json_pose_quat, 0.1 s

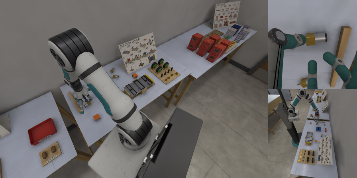R 554 -49 951, 0 0 -100, 94 33 0, 42, tips 0 -30 146, 111 -36 131, 16 23 146, -16 23 146, -111 -36 131. Base. Camera -17 126 1735, 32 -49 -81, -83 -55 0
{"arm": {"position": [0.554, -0.049, 0.951], "rotation": [0.002, 0.579, 0.815, 0.000], "gripper": 0.042, "thumb": [0.000, -0.030, 0.146], "index": [0.111, -0.036, 0.131], "middle": [0.016, 0.023, 0.146], "ring": [-0.016, 0.023, 0.146], "little": [-0.111, -0.036, 0.131]}, "base": [0.000, 0.000, 0.000]}

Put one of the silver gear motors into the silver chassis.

{"arm": {"position": [0.559, -0.049, 0.947], "rotation": [0.001, 0.629, 0.777, -0.001], "gripper": 0.045, "thumb": [0.000, -0.030, 0.147], "index": [0.113, -0.037, 0.129], "middle": [0.018, 0.025, 0.147], "ring": [-0.018, 0.025, 0.147], "little": [-0.113, -0.037, 0.129]}}
